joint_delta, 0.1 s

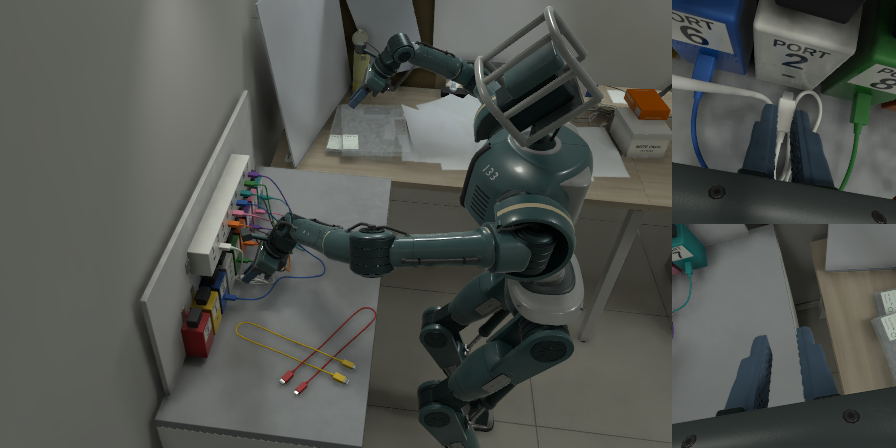R joints 35 78 -10 117 74 -87 28, 461 -408 261, 57 -1 -82, 0 -100 1, 22. L joints 94 17 -121 71 66 -46 73, 661 113 45, 58 1 -82, 1 -100 0, 12. Torso joints 382. Base. Camera 318 1189 1175, 9 -75 -65, -99 -13 2

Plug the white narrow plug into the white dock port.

L500500500499501499500488 B500500500
